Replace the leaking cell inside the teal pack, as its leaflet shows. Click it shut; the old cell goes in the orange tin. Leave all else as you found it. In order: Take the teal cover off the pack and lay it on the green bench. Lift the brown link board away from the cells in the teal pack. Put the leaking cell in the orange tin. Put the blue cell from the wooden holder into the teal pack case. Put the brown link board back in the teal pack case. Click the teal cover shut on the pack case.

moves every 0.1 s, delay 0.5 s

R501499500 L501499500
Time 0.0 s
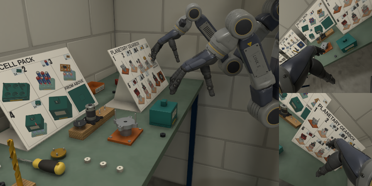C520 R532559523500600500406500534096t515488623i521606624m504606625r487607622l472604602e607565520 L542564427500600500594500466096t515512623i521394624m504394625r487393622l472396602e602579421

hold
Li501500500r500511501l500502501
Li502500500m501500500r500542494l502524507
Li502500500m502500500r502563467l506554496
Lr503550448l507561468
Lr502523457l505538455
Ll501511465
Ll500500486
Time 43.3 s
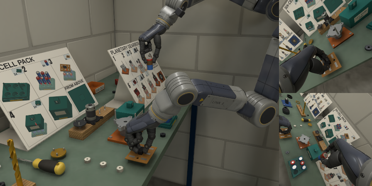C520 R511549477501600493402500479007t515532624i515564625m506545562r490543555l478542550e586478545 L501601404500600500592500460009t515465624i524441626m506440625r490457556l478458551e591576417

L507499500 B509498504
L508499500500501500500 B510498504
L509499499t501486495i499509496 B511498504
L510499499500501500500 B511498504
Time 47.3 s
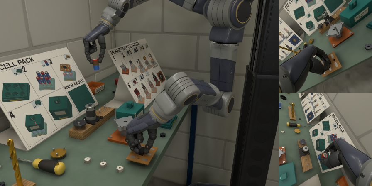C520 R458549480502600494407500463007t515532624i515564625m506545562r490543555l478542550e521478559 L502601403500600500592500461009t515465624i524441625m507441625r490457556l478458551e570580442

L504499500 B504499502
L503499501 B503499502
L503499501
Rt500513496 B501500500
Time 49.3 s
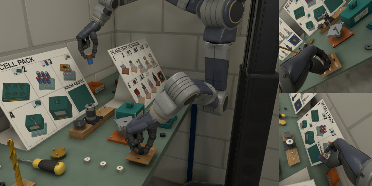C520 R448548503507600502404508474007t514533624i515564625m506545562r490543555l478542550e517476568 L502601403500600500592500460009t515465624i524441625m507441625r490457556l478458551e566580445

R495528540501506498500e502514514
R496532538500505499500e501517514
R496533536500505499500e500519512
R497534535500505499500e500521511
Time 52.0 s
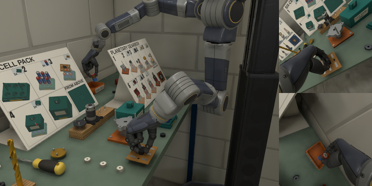C520 R439588560521597508402521506007t515532624i515564625m506545562r490543555l478542550e520499586 L502601403500600500592500460009t515465624i524441625m507441625r490457556l478458551e566580445

Rt503513496
hold
R501500500
Rt501510497i502489497
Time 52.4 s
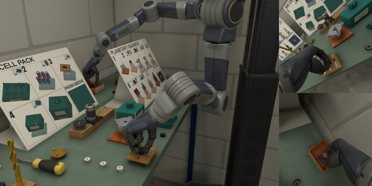C520 R439598560521597507402521506007t515532624i515564625m506545562r490543555l478542550e519507585 L502601403500600500592500460009t515465624i524441625m507441625r490457556l478458551e566580445

Rt500503499i501496499
Rt500499500i500501500
Rt500498500i500503500
Rt500497500i500504500
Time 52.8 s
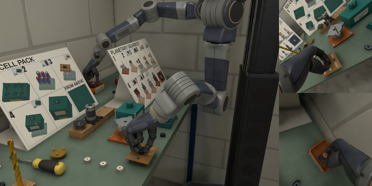C520 R439599560521597508402521506007t516532624i515564625m506545562r490543555l478542550e518507584 L502601403500600500592500460009t515465624i524441625m507441625r490457556l478458551e566580445

Rt500496500i500504500
Rt500491500i500506500m500499505r500498504l500498504
Rm500499506l500499503
Rm500500507r500498507l501498506
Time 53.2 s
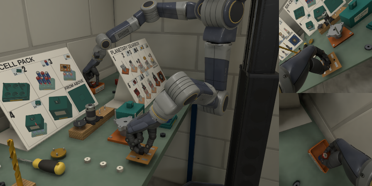C520 R439599560521597508402521506010t515530624i515565625m506545562r490543555l478542550e518507584 L502601403500600500592500460009t515465624i524441625m507441625r490457556l478458551e566580445

Rm500500506r500500504l501499503
Rm500500505r500500502
Rr500500502l500500502e503512504
Rm500500502e507520508 Lt502484495i498507498m499508497
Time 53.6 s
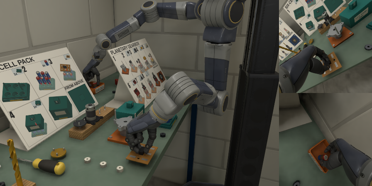C520 R439599560521597508402521506019t515524625i515571625m506544565r490542558l478541552e518507584 L502601403500600500592500460009t515465624i524441625m507441625r490457556l478458551e566580445

Rr500500502e507522507
Rr500500502l500500502e507523505
Re507524503
Rr500499501e507524501
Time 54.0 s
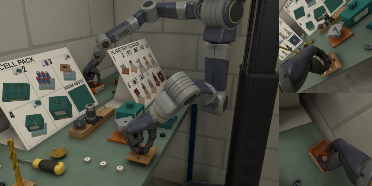C520 R439599560521597508402521506023t515521624i515573625m506544573r490541562l479539556e518507584 L502601403500600500592500460009t515465624i524441625m507441625r490457556l478458551e566580445

Rr500499501e506524499
Rl501500500e507524498
Re506524496
Re506523494
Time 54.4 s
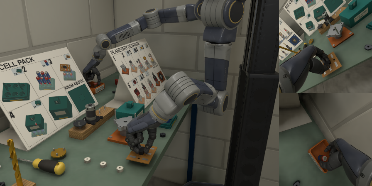C520 R439599560521597507402521506023t515520624i515573625m506544574r490541565l478539559e521516587 L502600403500600500592500460009t515465624i524440626m506441625r490457556l478458551e566580445

R501493499e504515495 L501499500
R502482499 L501498500
R502470499 L501498500t501485494i499509497m500507497
R501457500 L501497500
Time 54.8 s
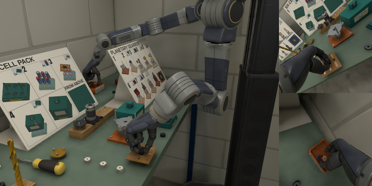C520 R439599560521597508402521506023t515520624i515573625m506544574r490540566l479539559e525529587 L502601403500600500592500460009t515465624i524440626m506441625r490457556l478458551e566580445

R503451502e498478509 L501497500
R506450505500501501500e499477511 L501497500
R507450506e502478511 L501496500
R508450507499502500500e501477509 L501496500
